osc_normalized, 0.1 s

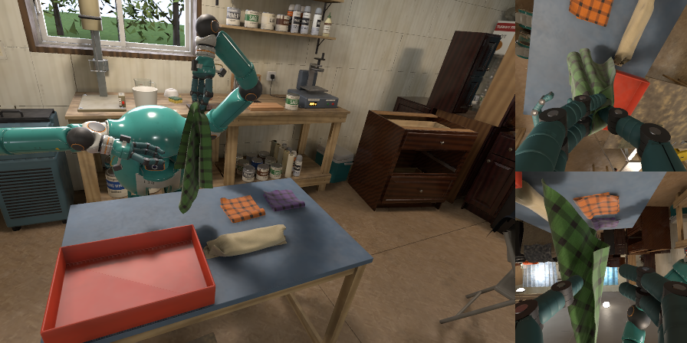R 408 -23 249, 8 94 -32, -100 9 0, 40, tips 0 -29 145, 12 28 147, -12 28 147. L 448 110 440, 25 -13 -96, 93 30 21, 0, tips 0 4 145, 12 -2 147, -12 -2 147. Base. Camera 1330 -113 689, -79 40 -46, 40 91 11

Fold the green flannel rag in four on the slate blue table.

[-0.013, 0.019, 0.000, 0.007, 0.000, -0.018, 0.37, 0.000, 0.000, 0.000, 0.000, 0.000, 0.000, 0.000, 0.000, 0.000, 0.010, 0.008, 0.000, 0.000, 0.000, 0.037, 1.00, 0.000, 0.000, 0.000, 0.000, 0.000, 0.000, 0.000, 0.000, 0.000, 0.000, 0.000, 0.000]
